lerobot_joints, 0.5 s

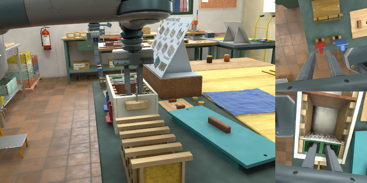R joints 94 36 -100 117 -91 81 0, 525 -140 117, 0 1 -100, 99 -16 0, 26. L joints 112 73 -119 100 -85 81 15, 537 533 144, 0 0 -100, -16 -99 0, 36. Torso joints 756. Base. Camera 253 -933 393, 32 90 -29, 94 -35 -3
{"right_j1.pos": 93.8, "right_j2.pos": 36.1, "right_j3.pos": -100.5, "right_j4.pos": 117.2, "right_j5.pos": -91.4, "right_j6.pos": 80.8, "right_j7.pos": 0.2, "right_grip.pos": 20, "left_j1.pos": 112.2, "left_j2.pos": 73.3, "left_j3.pos": -119.2, "left_j4.pos": 100.0, "left_j5.pos": -85.3, "left_j6.pos": 80.8, "left_j7.pos": 15.3, "left_grip.pos": 28, "t1.pos": 756.0, "forward.pos": 0.0, "left.pos": 0.0, "turn_left.pos": 0.0}

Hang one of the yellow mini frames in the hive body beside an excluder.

{"right_j1.pos": 97.7, "right_j2.pos": 36.3, "right_j3.pos": -99.2, "right_j4.pos": 117.3, "right_j5.pos": -86.9, "right_j6.pos": 82.6, "right_j7.pos": -0.4, "right_grip.pos": 20, "left_j1.pos": 112.2, "left_j2.pos": 73.3, "left_j3.pos": -119.2, "left_j4.pos": 100.0, "left_j5.pos": -85.3, "left_j6.pos": 80.8, "left_j7.pos": 15.3, "left_grip.pos": 28, "t1.pos": 756.2, "forward.pos": 0.0, "left.pos": 0.0, "turn_left.pos": 0.0}
